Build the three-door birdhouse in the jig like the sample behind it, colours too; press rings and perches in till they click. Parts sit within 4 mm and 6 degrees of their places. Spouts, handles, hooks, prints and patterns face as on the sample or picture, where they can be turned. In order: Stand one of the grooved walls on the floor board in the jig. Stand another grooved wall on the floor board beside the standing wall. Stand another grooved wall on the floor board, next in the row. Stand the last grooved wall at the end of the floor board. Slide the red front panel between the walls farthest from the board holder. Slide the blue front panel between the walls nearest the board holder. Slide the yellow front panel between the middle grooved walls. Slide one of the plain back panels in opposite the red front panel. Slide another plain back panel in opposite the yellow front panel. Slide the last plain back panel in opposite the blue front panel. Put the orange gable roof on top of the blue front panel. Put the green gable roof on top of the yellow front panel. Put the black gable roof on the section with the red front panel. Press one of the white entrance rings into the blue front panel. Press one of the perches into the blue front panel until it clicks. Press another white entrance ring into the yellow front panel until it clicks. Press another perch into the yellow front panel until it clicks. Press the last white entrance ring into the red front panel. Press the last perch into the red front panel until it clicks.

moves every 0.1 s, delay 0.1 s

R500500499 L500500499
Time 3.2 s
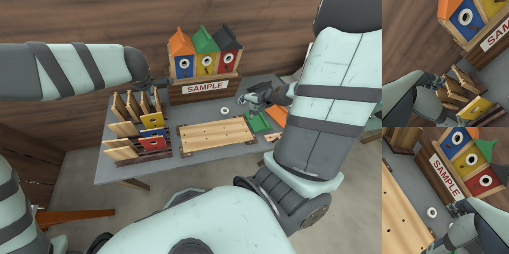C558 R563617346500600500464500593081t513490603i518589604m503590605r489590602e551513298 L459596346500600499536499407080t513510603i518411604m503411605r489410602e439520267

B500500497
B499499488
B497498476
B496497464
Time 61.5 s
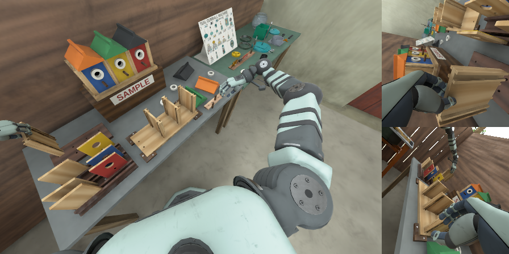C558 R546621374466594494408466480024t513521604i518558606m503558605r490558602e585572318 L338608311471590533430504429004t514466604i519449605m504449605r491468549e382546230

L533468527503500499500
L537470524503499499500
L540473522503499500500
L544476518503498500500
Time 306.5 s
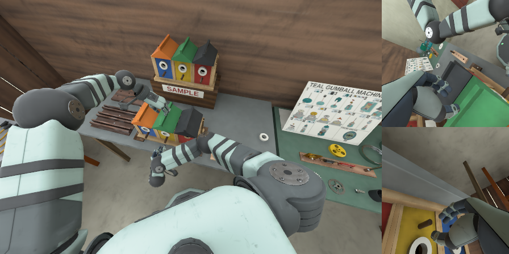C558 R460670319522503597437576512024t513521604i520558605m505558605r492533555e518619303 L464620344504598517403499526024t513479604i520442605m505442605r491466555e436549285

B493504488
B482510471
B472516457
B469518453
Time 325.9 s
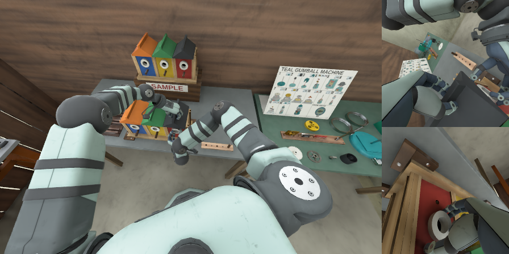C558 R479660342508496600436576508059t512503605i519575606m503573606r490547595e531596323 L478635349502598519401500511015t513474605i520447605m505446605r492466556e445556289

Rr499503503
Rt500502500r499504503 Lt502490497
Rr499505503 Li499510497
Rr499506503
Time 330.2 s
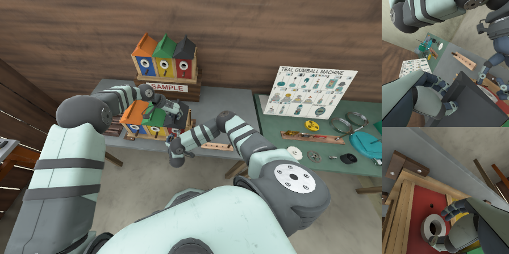C558 R478661338515502599436576508045t512511605i519568605m504568605r492533567e536606320 L478635349502598518401500511016t513475605i520447605m505446605r492466556e445556289

R499501492500499500500t501506500i501495500m501495500
R500502484501497500500
R508503483497496501500t500503500i500495500m500496500 Li499504500
R519504487490497502500t500506499m500497499r500500499 Lt502496499
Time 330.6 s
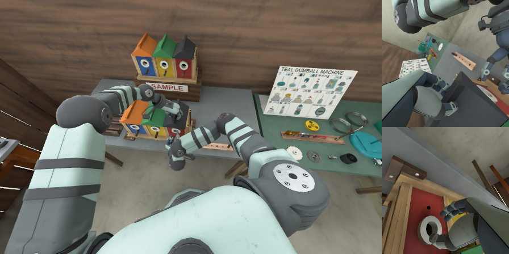C558 R479661333511504599435576505034t513517605i520563605m505563605r492534556e538608319 L478635349502598518401500511016t513475605i520447605m505446605r492466556e445556289

R527504493484498504500t500499500i500499500m500499500
R530504496481498505500t500499500i500499500
R530504498481498504500 Lt502495499i499502500
R530505498480499503500e505425521
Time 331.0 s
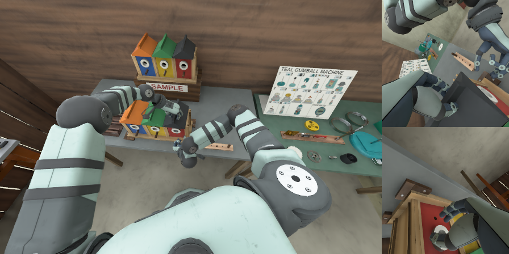C558 R490663330507529596431570484032t513517604i520562605m505562605r492534555e547594326 L478635349502598518401500511016t512476605i519448605m505446605r492466556e444557289

R532505500480500503500e514429511
R533503501480500504500e534447501 Li500502499
R532501502480500504500 Lt503495499i501502499
R530501502480500504500
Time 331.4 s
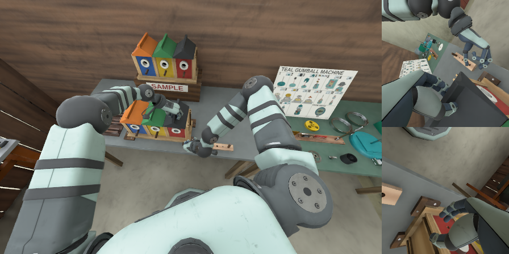C558 R504664329504555584428559465032t513517604i520561605m505562605r492534555e559570328 L478635349502598518401500511016t512475604i519446605m505446605r492466556e444556289

R530500502480501504500
R530500503480501503500
R531500503480502503500
R531500504480502502500
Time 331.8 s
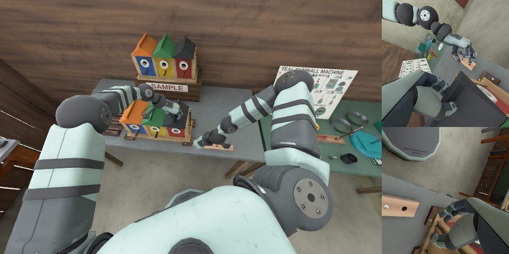C558 R517665330502576565424543451032t513517604i520561605m505562605r492534555e579563321 L478635349502598518401500511016t513475604i520446605m505446605r492466556e444556289

R533500503480502502500
R534500503480502502500e530496481
R538501502480501501500e527498482
R541501502480501501500e520499485
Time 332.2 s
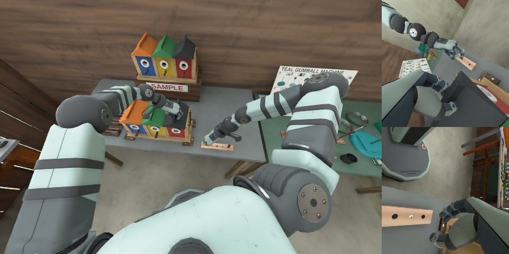C558 R532665330501591540422526443032t513517604i520561605m505562605r492534555e592561313 L478635349502598518401500511016t513475604i520446605m505446605r492466556e444556289

R544502500480501501500e516500487
R546503499480500500500e510501492 Lt502496500
R545503499481499500500e504502497 Li500504500
R541503499482499500500
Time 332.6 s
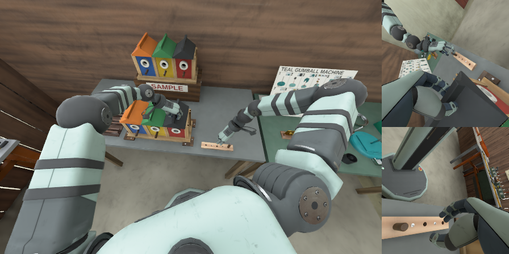C558 R551666330500599513422508438032t513517604i520561605m505562605r492534555e597562310 L478635349502598519401500511016t513475605i520446605m505446605r492466556e444556289

R529508499487500500500
R515512500493500500500
R505510499 Li500503499
R500505500
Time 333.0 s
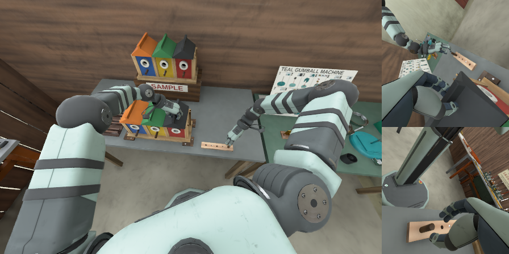C558 R559669329499600501422500438032t513517604i520561605m505562605r492534555e595564312 L478635349502598518401500511016t513475605i520447606m505446605r492466556e444556289

Lt502496499
hold
Rt500501500i500499500m500499500
R500508500t500504500i500495500m500496500
R501516499499500501500t500505500i500495500m500495500
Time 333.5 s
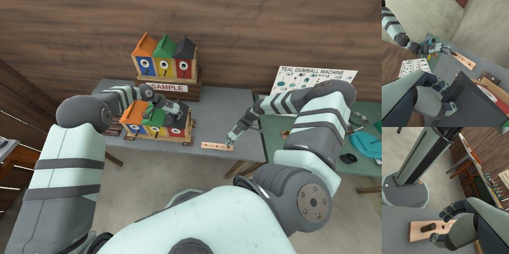C558 R559669329499600501422500438031t513517604i520561605m505562605r492534555e594565312 L478635349501598519401499511016t513475605i520446605m505446605r492466556e444556289

R501519499i500494500m500495500
R500518500t500504500m500495500
R499512500t500501500i500499500m500499500
Rt500505499i500497499m500498499 Lt501496499
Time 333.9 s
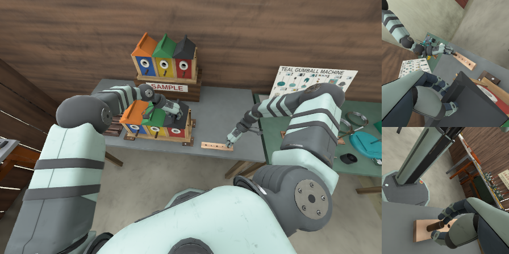C558 R560676328498600500422499438020t513522604i520554605m505555605r492534555e592569314 L478635349501598518401499511016t513475605i520446605m505446605r492466556e444556289

Rt500501500i500499500m500499500
Rt500501500i500499500m500499500
Rt500501500i499497499m500497499r500500499 Lt501495499
Rt500506500
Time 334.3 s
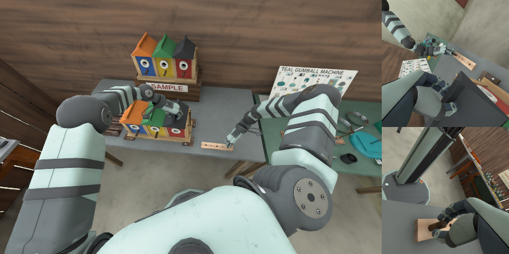C558 R560677328498600500422499438017t513524604i520553605m505554605r492534555e592569314 L478635349502598518401500511016t513476604i520447605m505446605r492466556e444556289

Rt500507499
Rt500508499
Rt501509498
Rt500509498 Li499503500
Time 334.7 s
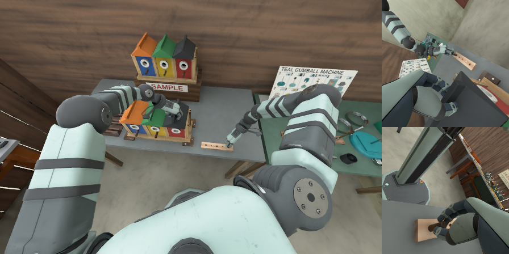C558 R560677328498600500422499438009t513530604i519551604m505552604r492534554e592569314 L478635349502598518401500511016t513476604i520447605m505446605r492466556e444556289

Rt500510497
Rt500511496 Lt501494499
Lt502494499
Rm500496499 Li500502500
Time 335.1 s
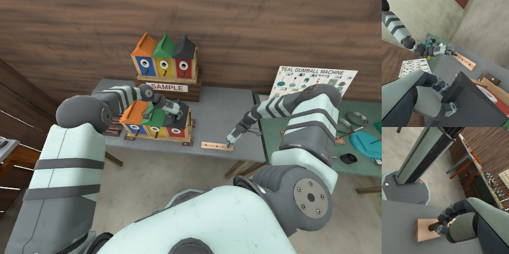C558 R560677328498600500422499438007t513534603i519553605m505555605r492534554e592569314 L478635349502598518401500511016t512476604i519447605m505446605r492466556e444556289

Rt500508497i500496499
Li501502500
hold
hold
R499496500 Lt502494499
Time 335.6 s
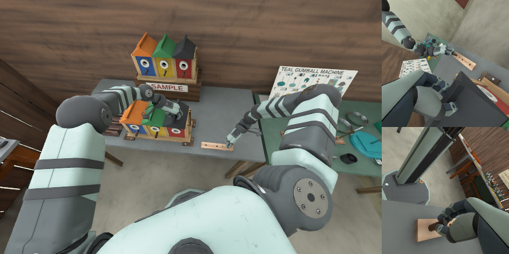C558 R560677328498600500422499438006t513535603i520552605m505555605r492534554e592569314 L478635349502598518401500511016t513475604i520447605m505446605r492466556e444556289

R499487500
R495481504504500499500e504481495
R489481509510499498500e501479496
R483486514514498497500e501482496
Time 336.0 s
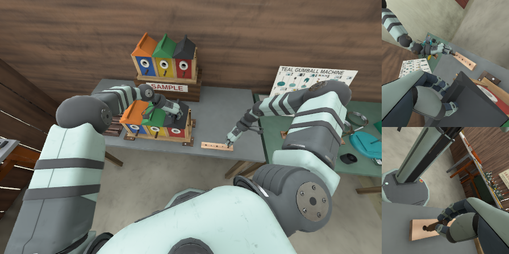C558 R558670330500600507422504437006t513535603i520552605m505555605r492534554e593563313 L478635349502598518401500511016t513475605i520447605m505446605r492466556e444557289

R480493517517498496500
R477497516519498496500
R476498514519498496500
R473500508519498496500
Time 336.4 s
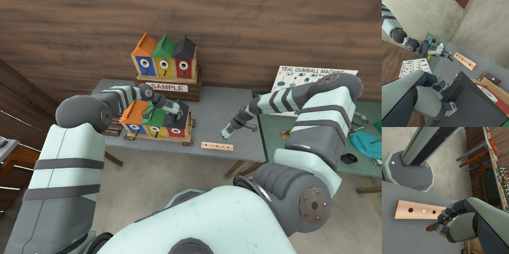C558 R549667338505594532425525439006t513535603i520552605m505555605r492534554e592558312 L478635349502598518401500511016t513475605i520446605m505446605r492466556e444556289

R470501501519498497500
R466502494520498497500
R464502488520499498500
R460503481520499498500e479512516
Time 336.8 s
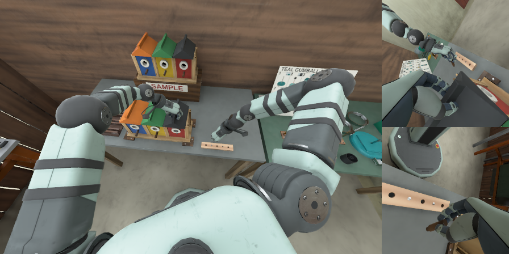C558 R535667337507581558428544447006t513535603i520552605m505555605r492534554e587559316 L478635349502598518401500511016t513475605i520446605m505446605r492466556e444556289

R458505475520499498500
R456506474520499498500 Lt501494499
R456506476520499499500
R456506481519499499500
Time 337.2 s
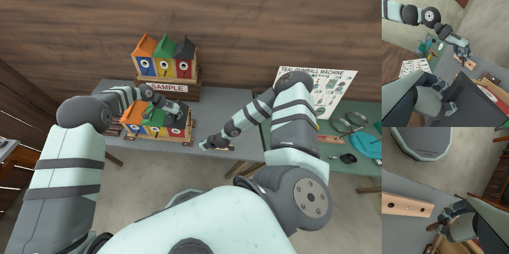C558 R517668327508561578430559461006t513535603i520552605m505555605r492534554e569569326 L478636349502598518401500511016t513475605i520446605m505446605r492466556e444557289

R458507486518499498500e441539511
R457508490519498498500e458557500
R456508495520498499500
R457508499520499498500 Li499502499
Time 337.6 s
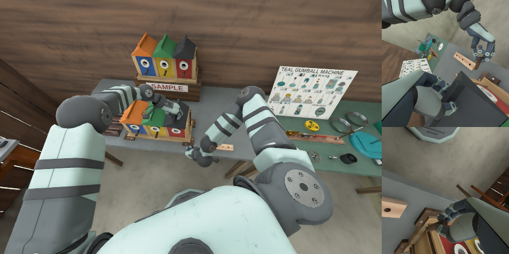C558 R499670323508538592432570477006t513535603i520552605m505555605r492534554e550591327 L478635349502598518401500511016t513475605i520446606m505446605r492466556e444556289

R456509501520499497500
R458509503519499497500
R461508506517498498500 Li500503500
R471507510513499499500 Lt502496499
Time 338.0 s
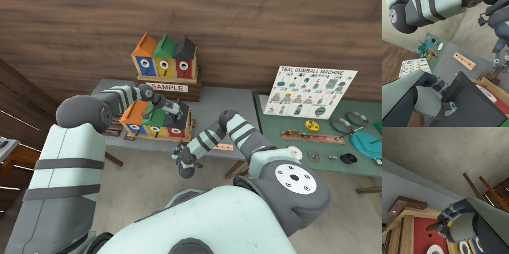C558 R482673324507512599435576496006t513535603i520552605m505555605r492534554e535606320 L478635349502598518401500511016t512474604i519445605m505446605r492466556e445556289

R486504515507499499500
R497502515 Li500504499
R501502509500500500500
Li501504500
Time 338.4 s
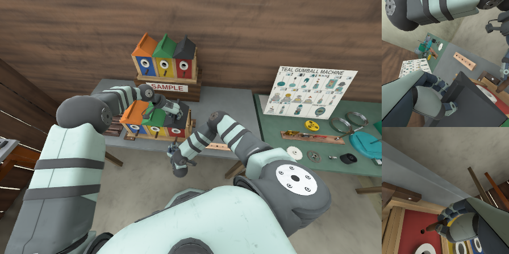C558 R478673329507505600436577501006t513535603i520552605m505555605r492534554e528604319 L478636349502598518401500511016t512475604i519446605m505446605r492466556e444556289

hold
hold
R501501503500498500500
R502501507500496500500 Lt502496499
R502501508500496501500
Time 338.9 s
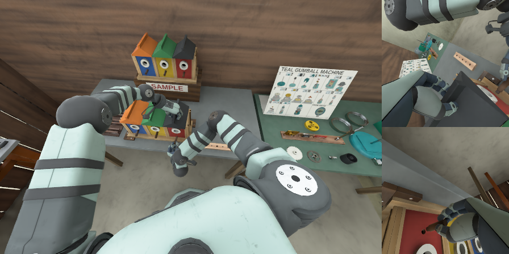C558 R478673330505505600436576500006t513535603i520552605m505555605r492534554e527601320 L478635349502598518401500511016t513475604i520446605m505446605r492466556e444557289

R502501508499497501500
R501501505499498500500
R500501502 Lt501495499
hold
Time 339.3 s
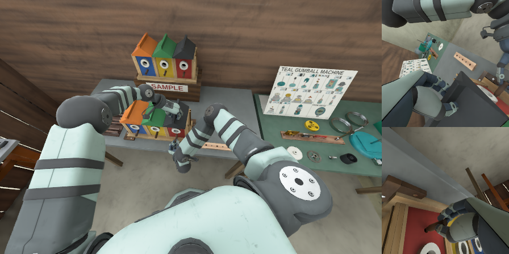C558 R478673332501506600435576496006t513535603i520552605m505555605r492534554e524596321 L478635349502598518401500511016t513476604i520447605m505446605r492466556e444557289

Li499503499
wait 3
R500501501500501500500 Lt502495500
R500501501500502500500 Li500504500
R500501501
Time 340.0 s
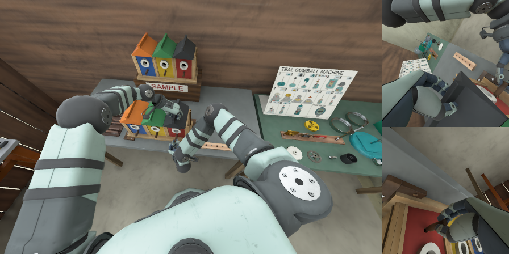C558 R479673333502506600435576497006t513535603i520552605m505555605r492534554e525597321 L478635349502598518401500511016t512475605i520446605m505446605r492466556e445556289

hold
hold
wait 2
R500501502
R500501503500499500500 Lt503496499i501504499
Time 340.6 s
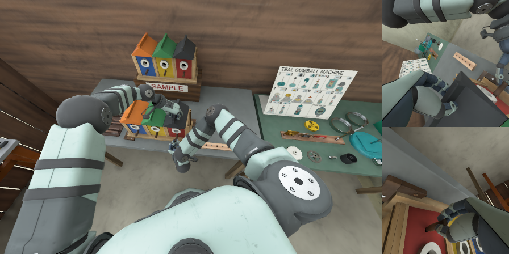C558 R479673333503506600435576497006t513535603i520552605m505555605r492534554e525597321 L478635349502598518401500511016t512475605i520446606m505446605r492466556e445556289

R500501503
R500502503
R501502503 Lt502496499i500504499
R501501503
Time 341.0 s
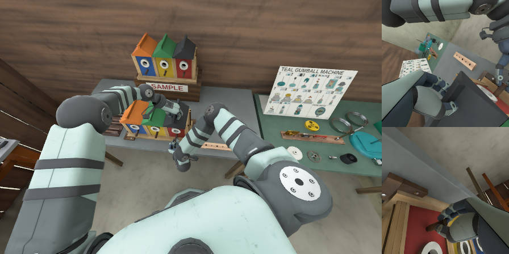C558 R479673334502506600435576497006t513535603i520552605m505555605r492534554e524595321 L478635349502598519401500511016t513475605i521446605m505446605r492466556e444556289

R500501502
Lt501496499
R500501501 Li499504499
hold
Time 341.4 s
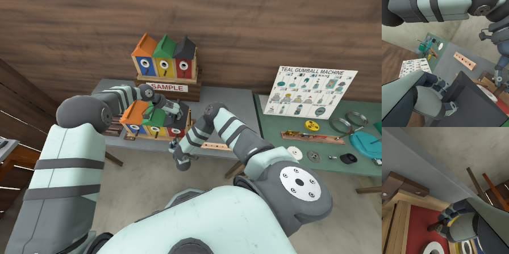C558 R479673335502506600435576497006t513535603i520552605m505555605r492534554e524595321 L478635349502598519401500511016t513475605i521446605m505446605r492466556e445556289

hold
R500502501
R500502503 Li500505499
hold
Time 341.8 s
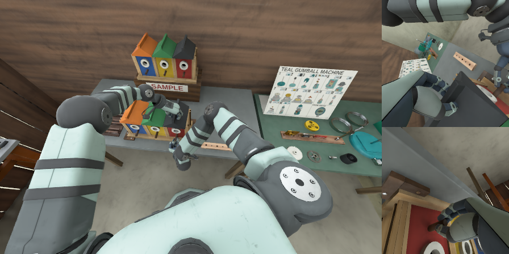C558 R479673335502506600435576497006t513535603i520552605m505555605r492534554e524594321 L478635349502598518401500511016t512475604i520446605m505446605r492466556e445556289

hold
Rt498495500i500503500m500503500
Rt499495500
Rt499495500i499503500
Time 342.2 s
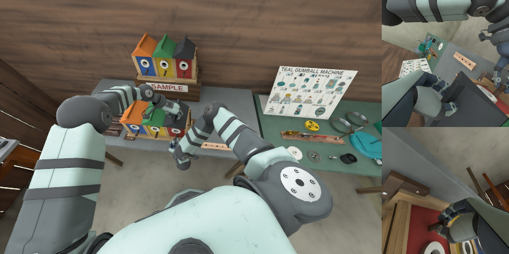C558 R479673336502506600435576497011t512532603i520554605m505557605r492534554e524594321 L478635349502598519401500511016t513475604i520446605m505446605r492466556e445556289

Rt499493500i499503499m500503499
Rt499494501i499504500m499503500
Rt499495501i499505501m499504500
Rt499497501i499506501m499504501 Li499505500
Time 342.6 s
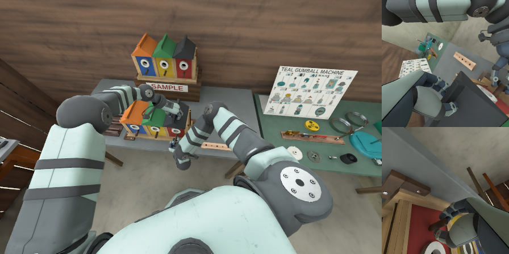C558 R479673336502506600435576497022t511525604i519559605m505560605r492534554e524594321 L478635349502598519401500511016t513475604i520446605m505446605r492466556e445556289

Ri499505501
Rt500498500i499504500
Rt500499500m499501500
Ri500501500m499500500 Li500504499
hold
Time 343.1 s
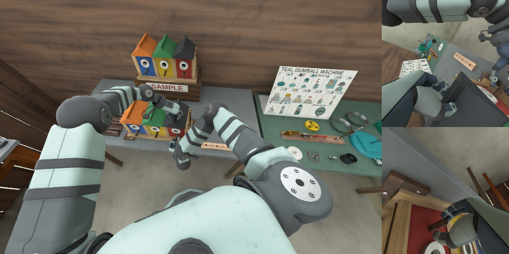C558 R479673336502506600435576497029t510523604i518564605m503563605r492534554e524594321 L478635349502598518401500511016t512476605i520447606m505446605r492466556e444557289

R500501499 Lt503495499
R499501496
R499501491 Li500504499
R498501487 Lt503495499i500503499
R499501486
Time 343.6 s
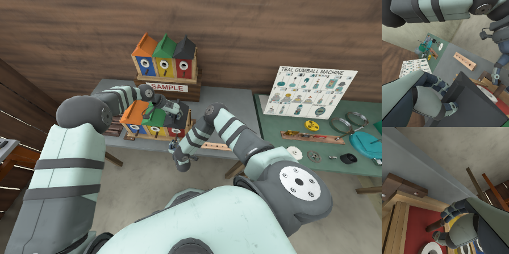C558 R478673332502506600435576497029t510523604i518564605m503563605r492534554e525597321 L478635349502598518401500511016t512475604i520447605m505446605r492466556e444557289

R500496489500501500500 Lt503495499
R502492495499502500500
R504491501499502500500
R503493505500502500500
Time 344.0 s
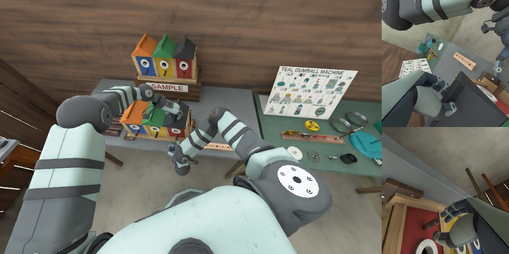C558 R479670329504507600435576497029t510523604i518564605m503563605r492534554e530601321 L478635349502598518401500511016t513475604i520446605m505446605r492466556e444557289

R501497504500501500500
hold
R500501500
hold
Lt503495500i500505500
hold
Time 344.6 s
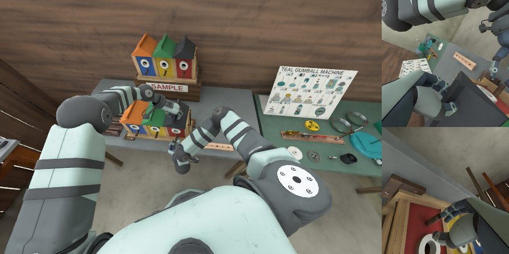C558 R480669330505507600435576498029t510523604i518564605m503563605r492534554e532601322 L478635349502598519401500511016t513475605i520447606m505446605r492466556e444557289

R500501501
R501501504 Li500504499
R503501508
R503500511
R504499514
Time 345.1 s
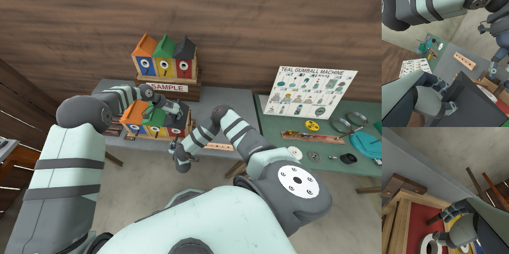C558 R480669332504508600435576497029t510523604i518566605m503563605r492534554e531598323 L478635349502598519401500511016t513475605i520446606m505446605r492466556e445557290

R504499517i500498500 Lt502496499
R504499518i500494500
R504499518i500490500
Ri500488500 Li500505499
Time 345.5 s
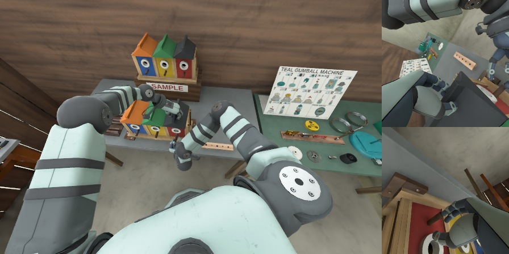C558 R481669333503510599435576494031t510522604i517569605m503563605r492534554e531595324 L478635350502598519401500511016t512475605i520446606m505446605r492466556e445557290

Lt503496499i500505499
Ri501488500 Li500505498
Ri501488500
R503499520i501487500 Lt504496499
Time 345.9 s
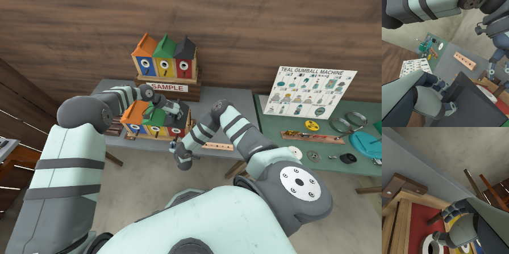C558 R481669333502511599435576493030t510522604i518568606m503563605r492534554e531595324 L478636350502598519401500511016t512475605i520446605m505446605r492466556e445557290

R504499523i501486499 Lt504497499
R504499526i500485498
R505499528i499483498
Ri499483497
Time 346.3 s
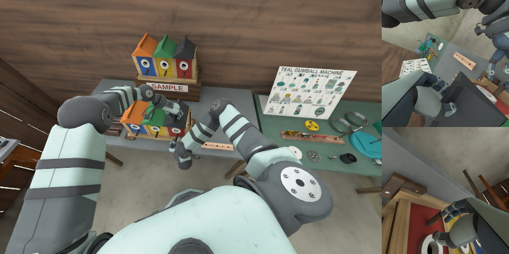C558 R480669334501512599435575491030t510522604i518566605m503563605r492534554e529593325 L478636350502598519401500511017t511475604i520446605m505446605r492466556e445557291

Lt503495499i500502499m500501500
Ri499485498 Lt502492498i500503499m500502499r500500498
Ri499487499
R505498526t502499500i502500501m502498500r500500501 Lt502493499i500503500r500500497
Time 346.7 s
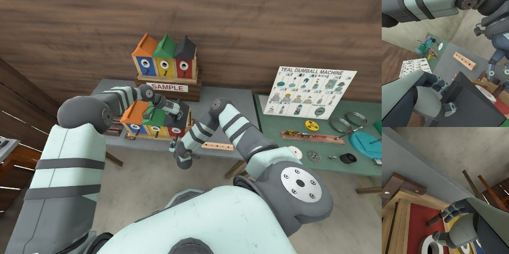C558 R480669334501513599435575491029t510522604i517565604m503563605r492534554e530592325 L478636350502598519401500511016t511474604i519445605m505447604r492466554e445557291

R504498521i503497501m502495500
R503499515 Lr500499498
R502501508
R501502501
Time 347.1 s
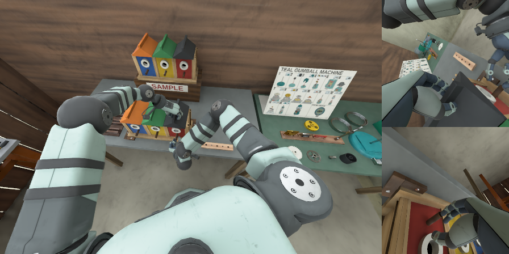C558 R480668333503510599435576494029t512522604i520567605m505558605r492534555e531595324 L478636349502598519401500511016t511474604i519445605m505447604r492465552e445557290

R500503497m500499500
R500503495i500495500
R499502495i500495500 Lr500500499
Rt501502500i500499500m500498500
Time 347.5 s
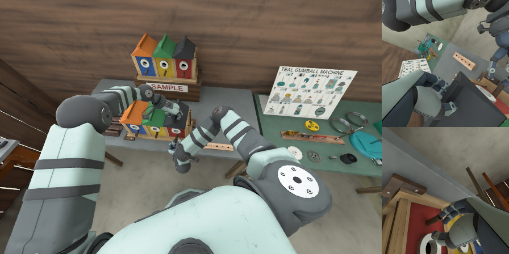C558 R480669330505507600435576498025t512522604i520561605m505558605r492534555e532601322 L478636349502598518401500511016t512474604i520445605m505447604r492465551e445556289

Rt501508498i499497499m500496498r500500499
Rt500499500i500499500m500501500r500500501 Lr500500499
R500502499t500495501i500501500m500504500r500500501 L499510500t501494498m500501500
R499502493t500490501i500505500m500508501 L499502500t501500500i500498500m500496501r500500501
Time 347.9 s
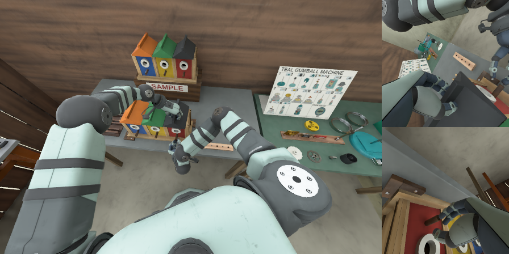C558 R480669330505507600435576498023t513523604i520559605m505557605r492534556e532601321 L478636349502598518401500511016t512474604i520445605m505447604r492465550e445556289

R500501486t500489500i500508500m500509500 L499491501t501512501i500489501m500487502r500501503
R511497481t500488500i500510500m500511500 L497473500t501520500i500484500m500481501r500501505
R524492478t500489500i500510500m500510500 L492459495t500518500i500486500m500484500
R536488479m500507500 L477465485
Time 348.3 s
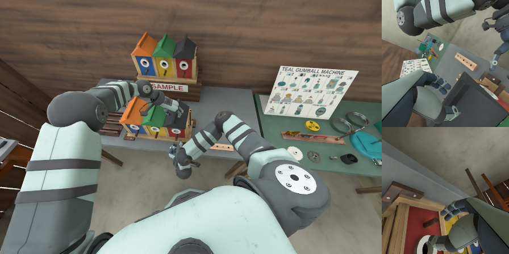C558 R484667322505507600435576498048t513509604i520570605m505570605r492534556e539607319 L476626348501598518401499511047t513490605i520430606m505430605r492466555e444549286

R543487482i500503500 L460479477
R545486485 L451488473t500502500
R544486486 L450490472
R540487487 L454491474
